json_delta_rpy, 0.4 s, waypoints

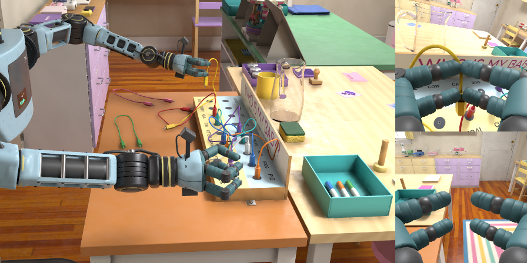R 643 -458 226, 100 0 0, 0 -100 1, 19, tips 19 -18 109, 19 18 109, -19 18 109, -19 -18 109. L 672 303 185, 93 -35 -10, -32 -92 23, 0, tips 19 7 109, 19 -8 109, -19 -8 107, -19 9 107. Base. Camera 462 -1283 696, 9 90 -42, 100 -9 2

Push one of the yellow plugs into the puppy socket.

{"right": {"position": {"x": -0.2, "y": -0.6, "z": -0.1}, "rotation": {"roll": 0.1, "pitch": 0.0, "yaw": 0.0}, "thumb": {"thumb_x": 0.0, "thumb_y": 0.0, "thumb_z": 0.1}, "index": {"index_x": 0.0, "index_y": -0.1, "index_z": -0.1}, "middle": {"middle_x": 0.0, "middle_y": 0.2, "middle_z": 0.0}, "ring": {"ring_x": 0.0, "ring_y": -0.7, "ring_z": 0.3}}, "left": {"position": {"x": 14.5, "y": 10.2, "z": -47.5}, "rotation": {"roll": 9.9, "pitch": -9.6, "yaw": 17.9}, "thumb": {"thumb_x": 0.0, "thumb_y": -7.1, "thumb_z": -5.3}, "index": {"index_x": 0.0, "index_y": 11.8, "index_z": -8.9}, "middle": {"middle_x": 0.0, "middle_y": 7.9, "middle_z": -6.0}, "ring": {"ring_x": 0.0, "ring_y": -9.0, "ring_z": -7.0}}}
